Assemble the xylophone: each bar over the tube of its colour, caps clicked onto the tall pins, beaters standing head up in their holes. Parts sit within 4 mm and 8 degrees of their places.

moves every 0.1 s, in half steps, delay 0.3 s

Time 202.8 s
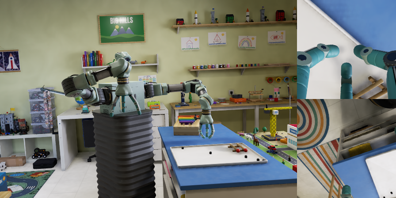C506 R466554611500600500576500565142t500418647i571541647m429541647e399517610 L592618705500600500526500596026t500521646i518489647m482490647e586537769

L492524385
L494530417
L496528455
hold
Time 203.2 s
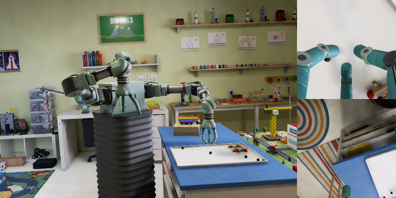C506 R466554611500600500576500565142t500418647i571541647m429541647e399517610 L591621682500600500526500596026t500521646i518489647m482490647e583541747

hold
hold
L498498501
hold
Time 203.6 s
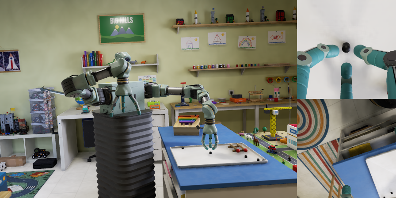C506 R466554611500600500576500565142t500418647i571541647m429541647e399517610 L590626673500600500526500596026t500521646i518489647m482490647e582544740

L500500500
L501512502
L501526502e495514482
L499536503
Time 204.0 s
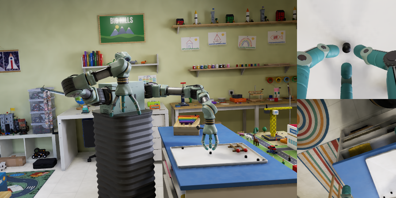C506 R466554611500600500576500565142t500418647i571541647m429541647e399517610 L590626673500600500526500596026t500521646i518489647m482490647e582544740

L498534501
L497522502
hold
L499500503
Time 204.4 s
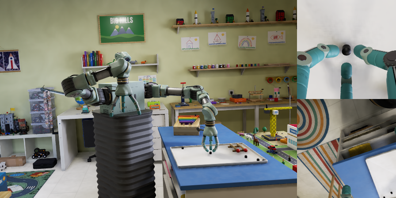C506 R466554611500600500576500565142t500418647i571541647m429541647e399517610 L590630673500600500526500596026t500521646i518489647m482490647e581546739

Lt500496500i496502500m504502500
Li496503500
Lt500496500i496503500m505503500
Lt500496500i496503500m505503500
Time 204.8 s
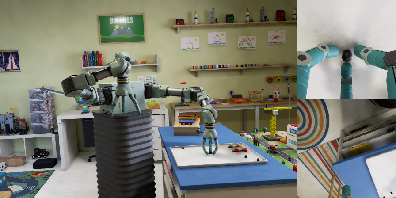C506 R466554611500600500576500565142t500418647i571541647m429541647e399517610 L590632673500600500526500596025t500520646i517490647m483490647e581547739

Lt500496500i496503500m505503500
Lt500496500i496503500m505503500
Lt500499500i498501499m502501499
Lt500496497i494503496m506503496
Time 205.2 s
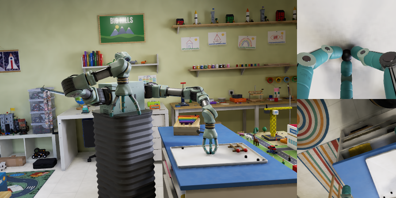C506 R466554611500600500576500565142t500418647i571541647m429541647e399517610 L590632673500600500526500596014t500515647i513493647m488493647e581547739

Lt500494496i491505494m509505494
Li492505495m508505495
hold
hold
L499492523
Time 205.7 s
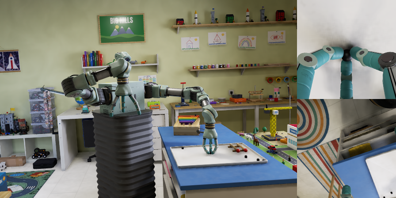C506 R466554611500600500576500565142t500418647i571541647m429541647e399517610 L590632673500600500526500596011t500515646i512494646m489494646e581547739

L499488549
L501482584
L500476611
L501474630
L502472639
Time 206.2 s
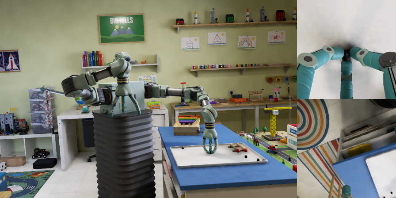C506 R466555611500600500576500565142t500418647i571541647m429541647e399517610 L590631679500600500526500596011t500515646i512494646m489494646e583545745

L502472639
L502472639
L499472638
L501472640
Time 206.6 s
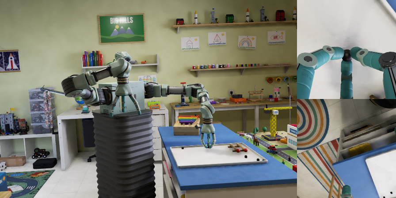C506 R466554612500600500576500565142t500418647i571541647m429541647e399517610 L591628698500600499526500596011t500515646i512494646m489494646e586542767

L499472638
L501472640
L499472638
L501472637
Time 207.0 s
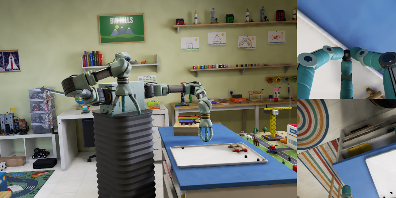C506 R466554612500600500576500565142t500418647i571541647m429541647e399517610 L592623721500600499526501596011t500515646i512494646m489494646e583540791

L501472637
L501472637
L501472637
L499472638
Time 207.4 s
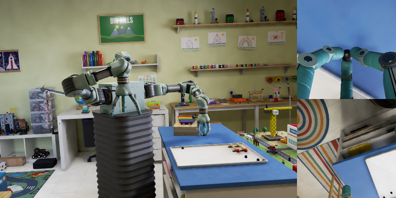C506 R466554612500600500576500565142t500418647i571541647m429541647e399517610 L592619744500600499526501596011t500515646i512494646m489494646e574541813

L499472638e414532590
L499472638e412532581
L501472637
L501472637502502499500
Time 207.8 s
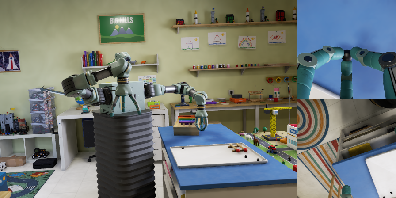C506 R466554612500600500576500565142t500418647i571541647m429541647e399517610 L593615767500600499526501596011t500515646i512494646m489494646e560545832

L501472637
L499472638i494505497m506505497
L499470638e429494541
L499470638
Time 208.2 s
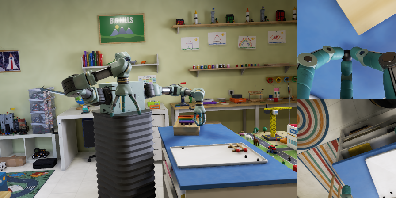C506 R466554612500600500576500565142t500418647i571541647m429541647e400517610 L594611790500600499527501596011t500515646i512494646m489494646e545548844

L499470638
L499472638
L501472637
L501472637e468474514
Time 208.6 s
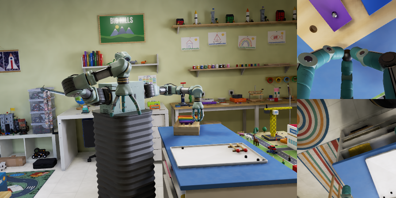C506 R466554612500600500576500565142t500418647i571541647m429541647e400517610 L594606813500600499527500596011t500515646i512494646m489494646e533547851

L501472637e478476510
L499474638e483482507
L498482636
L500494628
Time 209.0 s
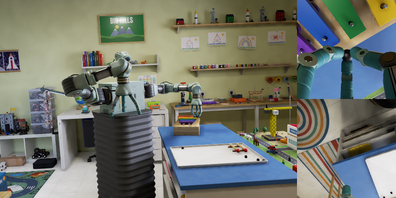C506 R466554612500600500576500565142t500418647i571541647m429541647e400517610 L595602836500600499527500596011t500515646i512494646m489494646e526542854

L500516597
L499530559
L498528526
hold
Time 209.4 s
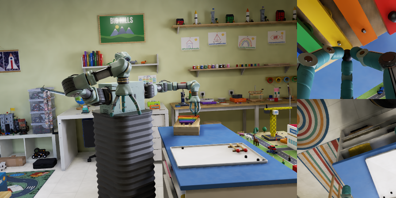C506 R466554612500600500576500565142t500418647i571541647m429541647e400517610 L596600859500600499527501596011t500515646i512494646m489494646e526540854

hold
Lm507504496
hold
hold
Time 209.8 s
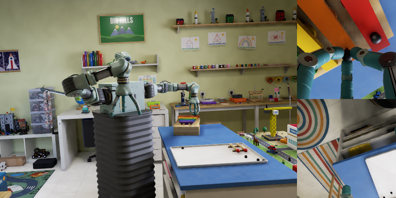C506 R467554612500600500576500565142t500418647i571541647m429541647e400517610 L596604864500600500527500596011t500515646i512494646m489494646e526542854

hold
hold
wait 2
L498500497499502503500
L498504497501502504500
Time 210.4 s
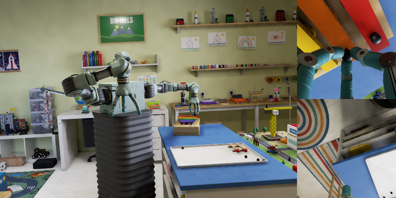C506 R466554612500600500576500565142t500418647i571541647m429541647e400517610 L596604864500600500527500596011t500515646i512494646m489494646e526542854

L498508497
L497510499
L497510499
L497510499
hold
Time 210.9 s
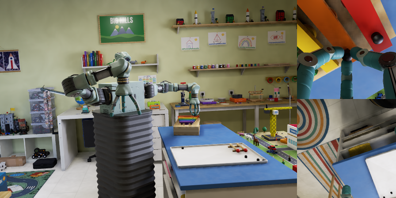C506 R467554612500600500576500565142t500418647i571541647m429541647e400517610 L596606863498600500528500596011t500515646i512494646m489494646e527542853

hold
L497498499
hold
hold
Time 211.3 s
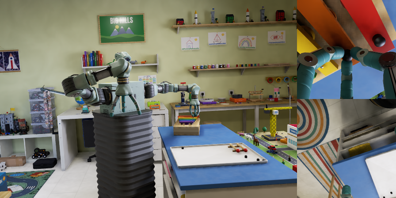C506 R466554612500600500576500565142t500418647i571541647m429541647e400517610 L596607863498600500528500596011t500515646i512494646m489494646e527543853

Lt500497498i496502498m503502498
Lt500499500i499500500m501500500
Lt500501500i501499500m499499500
Lt500503500i503499500m498499500
Lt500504500i504498500m497498500
Lt500505500i505497500m494496500
Lt500503500i504497500
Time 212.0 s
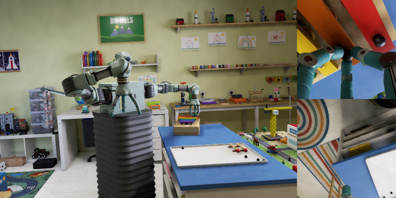C506 R466554612500600500576500565142t500418647i571541647m429541647e400517610 L596607863498600500528500596014t500517646i513494647m488494646e527543853

hold
Li502498500
Li501499500
L498490501
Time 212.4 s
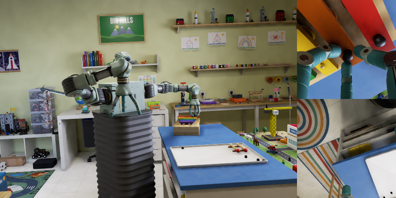C506 R466554612500600500576500565142t500418647i571541647m429541647e400517610 L596607863498600500528500596025t500521646i517491646m483490646e527543853

L498478501
L498472501
L497474502501500497500
L497482502499500496500
hold
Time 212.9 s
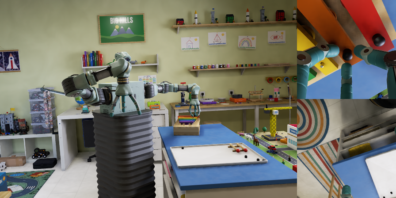C506 R466554612500600500576500565142t500418647i571541647m429541647e400517610 L596606863498600500528500596027t500521646i519490646m482490646e527541853

hold
hold
Lt500496500i496502500m504502500
hold
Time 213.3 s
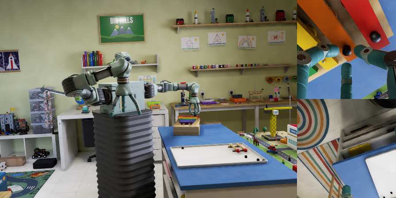C506 R466554612500600500576500565142t500418647i571541647m429541647e400517610 L596603864500600500528500596027t500521646i519490646m482490646e526541854

Li496502500m504502500
Lt500496500i496502500m504502500
Lt500496500i496502500m504502500
Li496502500m504502500
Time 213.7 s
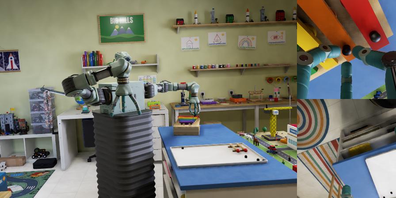C506 R466554612500600500576500565142t500418647i571541647m429541647e400517610 L596603864500600500528500596019t500518646i515491646m485491646e526541854

Lt500496500i496502500m504503500
Lt500496500i496502500m504503500
Lt500496500i496502500m504503500
Lt500496501i496503500m505502500
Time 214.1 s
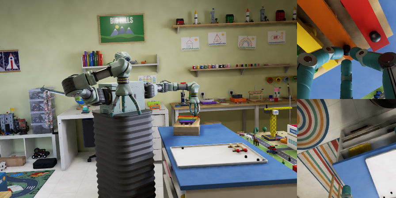C506 R466554612500600500576500565142t500418647i571541647m429541647e400517610 L596603864500600500528500596010t500513646i511494647m489494647e526541854

Lt500496501i495503500m505502500
Lt500495500m504502500
L497500499t500496498i495503497m505503497
L497508499t500495497i493504496m507504496
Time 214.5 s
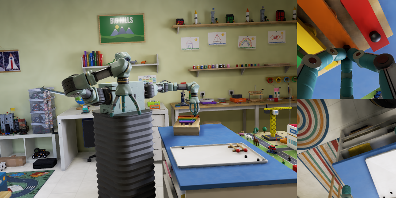C506 R466554612500600500576500565142t500418647i571541647m429541647e400517610 L596603864500600500528500596001t500509647i507496647m493496647e526541854

L497516499t500495497m507504496e502516499
L498522501e506520498
L497526502t500493497i490505495m510506495e502522499
L498530504
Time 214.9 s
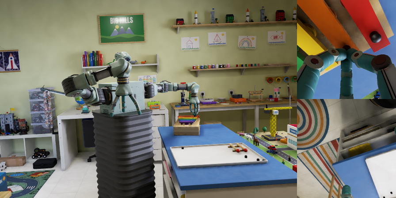C506 R466554612500600500576500565142t500418647i571541647m429541647e400517610 L596604863500600500528500596000t500508647i507496647m494496647e526541854

L498532504
hold
L499520506
L499498506
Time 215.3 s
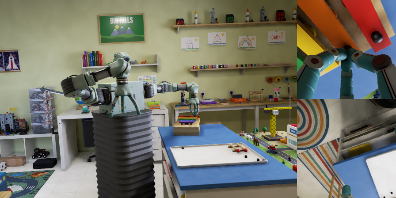C506 R465555611500600500576499565142t500418647i571541647m429541647e400518610 L596605863502600501528499596000t500508647i507497647m494497647e526543854

L499486506
L498486504
hold
Lt500492496i490506494m510506494
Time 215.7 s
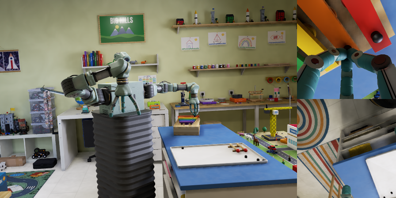C506 R466555611500600500576500565142t500418647i571541647m429541647e400517610 L596604863500600500528500596000t500507647i506496647m494497648e526542854

Lt500491496i489506494m512506493
Lt500490495i488507493m513507492
L500494500t500490495i487507492m514508491
L500474500t500489494i486508491m515509490
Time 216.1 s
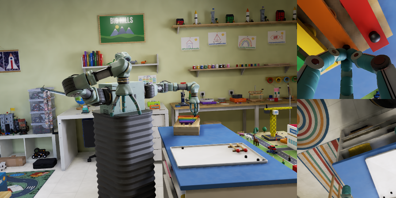C506 R466554612500600500576500565142t500418647i571541647m429541647e400517610 L596603864500600500528500596000t500507647i506497647m494497648e526541854

L497454492
L492442460t500495496i492505494m508505494
L485446421500502500500t500506498i504498497m496497497e486480505
L482468384500506500500t500514499i512493499m488492499e486496505
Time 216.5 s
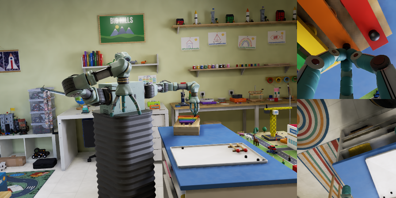C506 R467554612500600500576500565142t500418647i571541647m429541647e400517610 L596600863500600500528500596000t500507647i506497647m494497648e526539854

L479492369500510500500t500513500i513493500m488492500e495514503
L479514362500514500500
L478522360498516501500i505497501
L478526360498518501500
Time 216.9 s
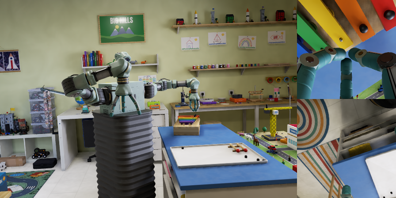C506 R466554612500600500576500565142t500418647i571541647m429541647e400518610 L594594848500600500530499595018t500518646i514492646m486492646e524537855

L478524360498520501500i499499500m499500500
L475524360500520500500e542526484
L473524361499520498500e549528479
L471526360497520499500e557528473
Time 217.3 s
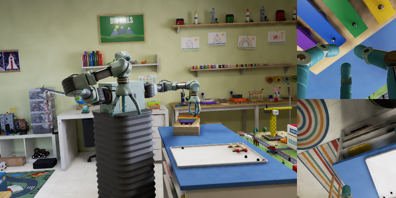C506 R467554612500600500576500565142t500418647i571541647m429541647e400517610 L590599824500600501540500592027t500521646i519490646m482489647e527541854

L468524364498520501500e565518468
L466524364498520501500e574516459
L463524363500520500500
L460522363497520499500
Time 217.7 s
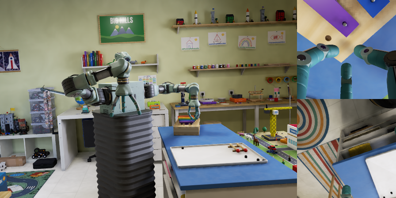C506 R466554612500600500576500565142t500418647i571541647m429541647e400517610 L586603801500600500550500587027t500521646i518489646m482489647e535545850

L457522365497520499500
L453522367498518501500
L452522368500518500500
L449522368500520500500
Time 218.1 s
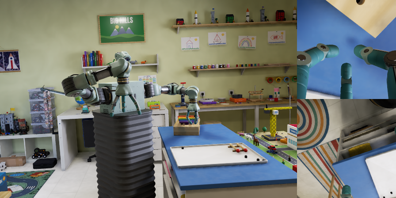C506 R466554612500600500576500565142t500418647i571541647m429541647e400517610 L580608778500600500560500580027t500521646i518489646m482489647e549546841

L447522369498520501500
L445522368498520501500
L443522370498520501500
L443522370497520499500
